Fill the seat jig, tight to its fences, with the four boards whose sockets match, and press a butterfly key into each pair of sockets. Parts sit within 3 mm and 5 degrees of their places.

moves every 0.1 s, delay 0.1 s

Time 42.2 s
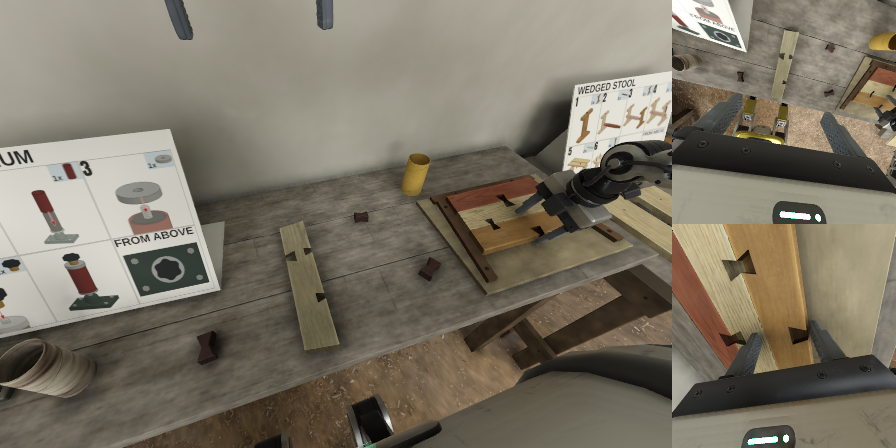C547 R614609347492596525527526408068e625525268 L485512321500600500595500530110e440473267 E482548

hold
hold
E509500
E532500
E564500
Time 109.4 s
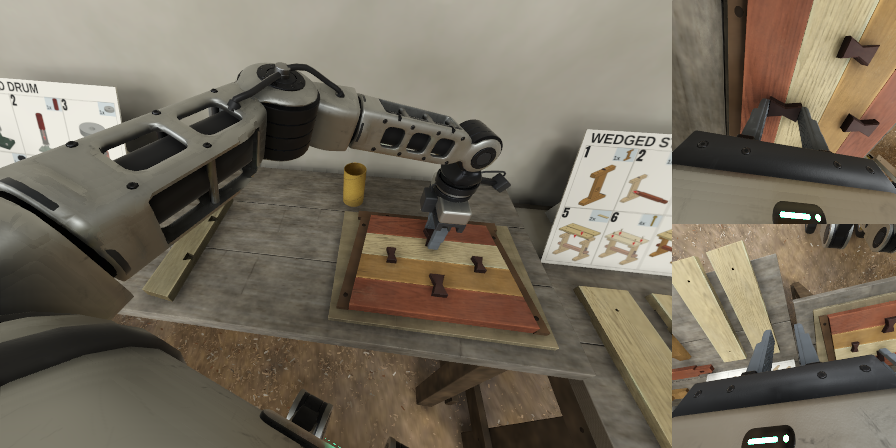C547 R611569268500600501401500514030e626527199 L553605336499600500487500401041e485532323 E524548

hold
hold
hold
hold
L500486500e497488501
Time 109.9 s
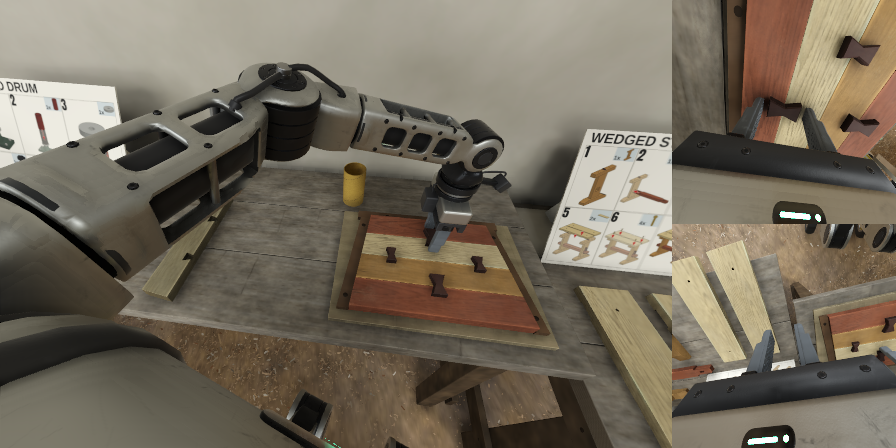C547 R611569268500600501401500514030e626527198 L553605336498600500487500401055e485532323 E524548

L499472501500500499535
L494469503
L486474506
L474478512
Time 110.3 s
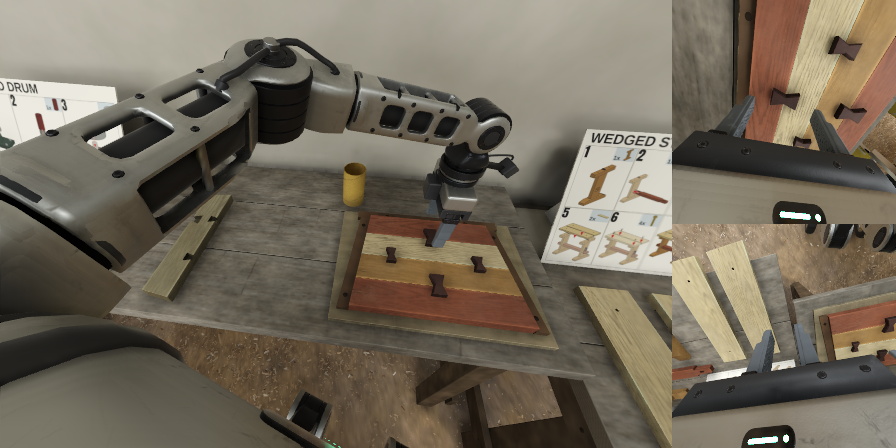C547 R611569268500600501401500514030e626527199 L552596336499600500487500401090e483526324 E524548

L464481516e465486511
L459482519e460484509
L457482519
L456481519
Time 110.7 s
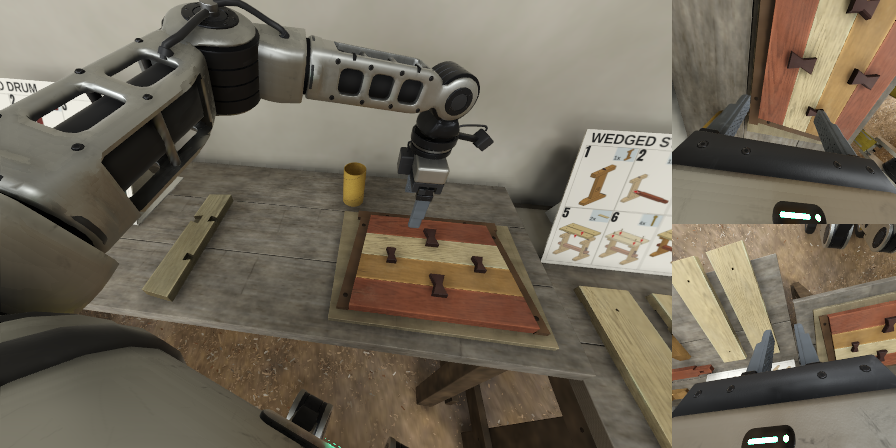C547 R611569268500600501401499514030e626527198 L535586344500600500487500401090e464518329 E524548

L455481520
L456481520500500500500
L456482519e462491497
L456482519e464491495
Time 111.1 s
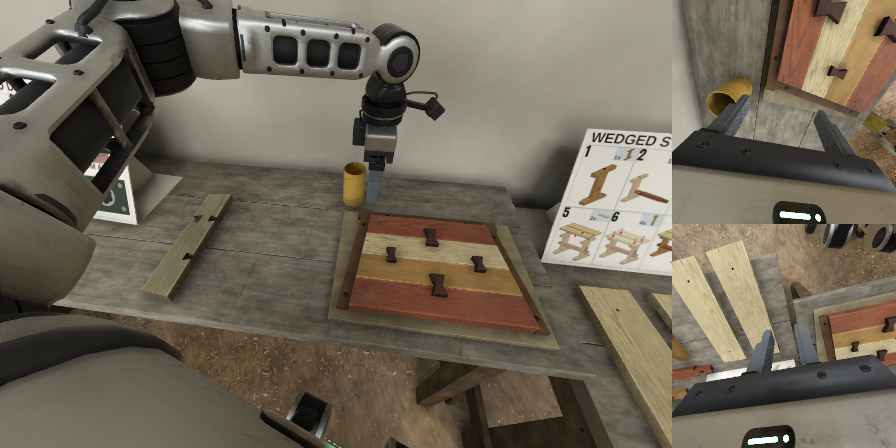C547 R611569268500600501401499514030e626527198 L518578352500600500486500401090e450516330 E524548

L458482519e468494494
L465485516e475495494
L475489511
L487496506
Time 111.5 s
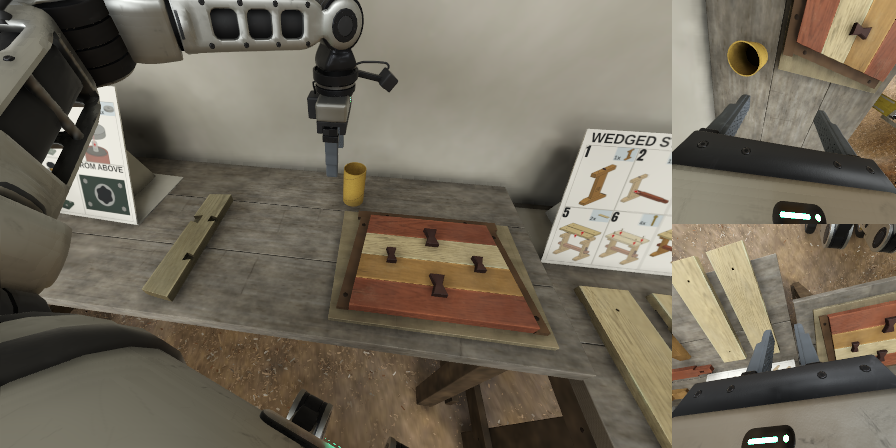C547 R611569268500600501401500514030e626527198 L500571360500600500486500401090e436513328 E524548

L496501502500499500500
hold
L500501500500500500500
hold
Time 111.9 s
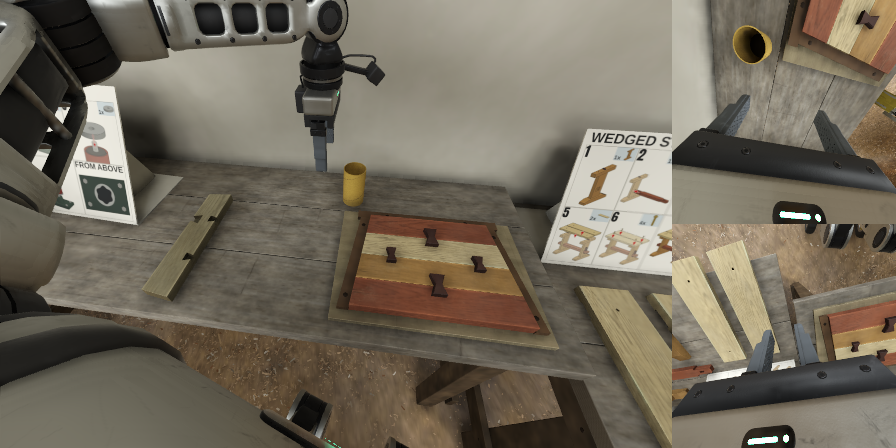C547 R611569268500600501401500514030e626527198 L497570361500600500487500401090e433513327 E524548

hold
hold
hold
hold
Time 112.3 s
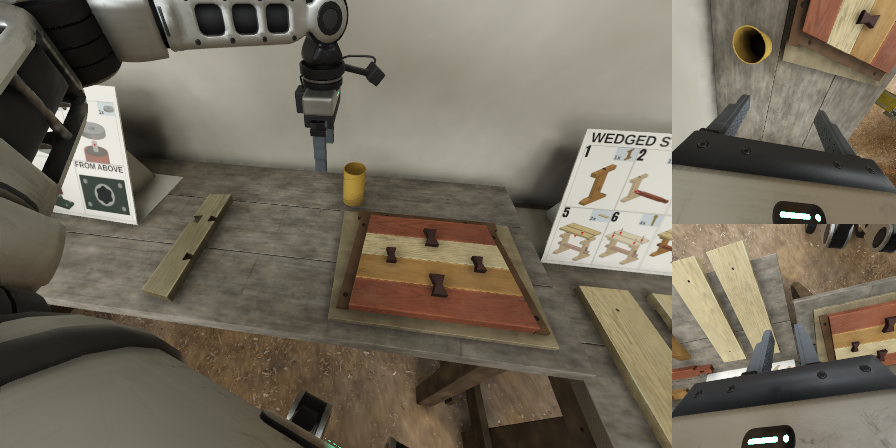C547 R611569268500600501401500514030e626527198 L497570362500600500487500401090e433513327 E524548

hold
hold
hold
hold
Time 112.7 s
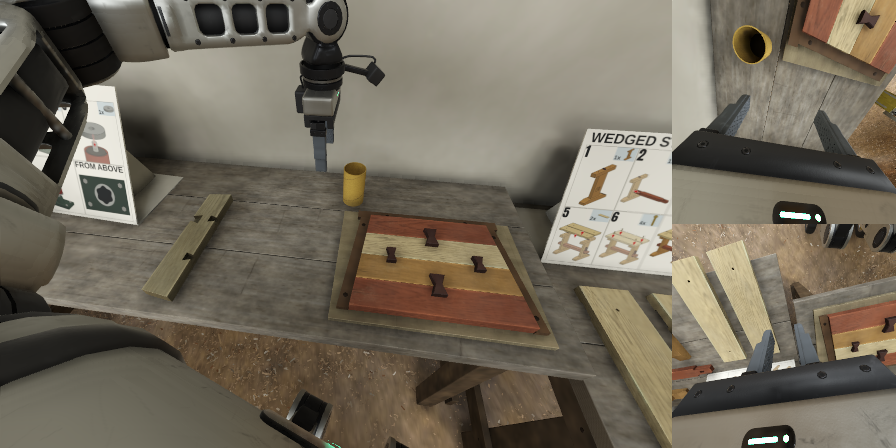C547 R611569268500600501401500514030e626527199 L497570362500600500487500401090e434513327 E524548

done
